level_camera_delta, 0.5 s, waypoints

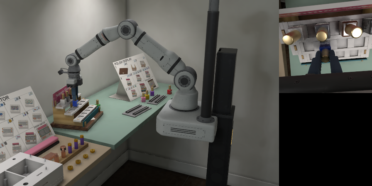R -373 647 1888, 0 100 0, 24 0 97, 17. Camera 807, 0 31 95, 100 -1 0

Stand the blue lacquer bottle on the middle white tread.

R500503499500500500494
